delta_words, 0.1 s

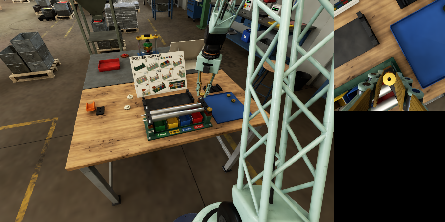R 222 568 732, 0 100 0, 93 0 -37, 28. Base. Head -15 45. Camera 738, 0 71 71, 100 0 0

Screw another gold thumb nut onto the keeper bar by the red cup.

R down 5 near 1 close 8 E500500
